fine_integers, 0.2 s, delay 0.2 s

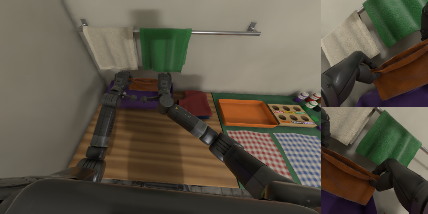R 612 55 976, 79 12 -60, 60 1 80, 3, tips 16 32 125, 22 51 126, 6 51 126, -13 48 122, -28 86 110. L 611 238 978, 79 -9 -60, -61 -1 -80, 3, tips 15 -33 125, 20 -51 125, 8 -51 126, -12 -47 122, -28 -49 109. Base. Head 5 52. Camera 74 8 1418, 60 5 -80, 9 -100 0
61154,5498,97610,16412,17537,9400,345,1559,3248,12460,2237,5102,12577,564,5086,12574,-1258,4785,12209,-2778,8563,10969,61131,23805,97773,-16643,17246,-9248,264,1530,-3314,12476,2040,-5054,12549,808,-5104,12622,-1219,-4715,12191,-2777,-4916,10876,0,0,0,873,9055

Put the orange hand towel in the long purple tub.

63672,5503,94408,16181,17330,9621,0,1907,6853,10704,1858,3152,11601,487,4056,11952,-1245,4718,12180,-2777,8567,10967,63743,23756,94437,-16381,17027,-9454,0,1959,-7070,10655,1929,-3108,11580,498,-3887,11923,-1216,-4772,12180,-2765,-4903,10870,4,-2,-1,878,9046
